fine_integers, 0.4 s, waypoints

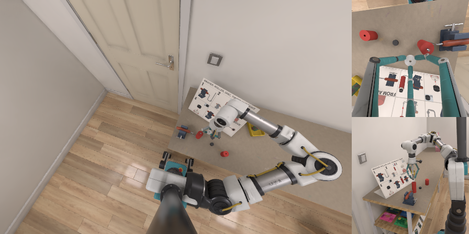R 402 -163 146, 0 0 -100, 65 76 0, 28, tips 0 -21 198, 18 10 198, -18 10 198. Base. Camera 149 6 944, 35 10 -93, 26 -97 -1
40184,-16280,14580,10966,29424,-38,2821,0,-2072,19819,1754,1047,19814,-1757,1032,19814,0,0,0

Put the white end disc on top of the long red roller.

37986,-11077,18676,10258,29681,10,1337,0,-903,19506,242,80,19225,-165,151,19289,7,0,1
